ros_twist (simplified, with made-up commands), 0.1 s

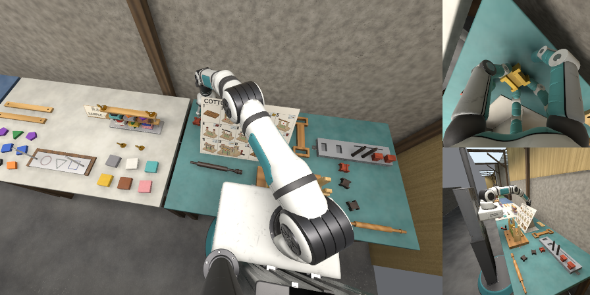R 653 378 819, 0 0 -100, -25 -97 0, 40, tips 0 -26 148, 50 -17 146, 17 23 147, -17 24 148, -50 -16 147. Base. Camera 4 199 1723, 43 7 -90, 16 -99 0

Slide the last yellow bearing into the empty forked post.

twist: {linear: {x: 0.002, y: -0.001, z: 0.005}, angular: {x: 0.00, y: 0.00, z: 0.00}}
gripper: {position: 0.024}
thumb: {thumb_x: 0.000, thumb_y: 0.016, thumb_z: -0.008}
index: {index_x: 0.000, index_y: 0.000, index_z: 0.000}
middle: {middle_x: 0.000, middle_y: 0.000, middle_z: 0.000}
ring: {ring_x: 0.003, ring_y: -0.014, ring_z: -0.005}
little: {little_x: 0.000, little_y: 0.000, little_z: 0.000}
cmd_vel: {linear: {x: 0.000, y: 0.000}, angular: {z: 0.00}}
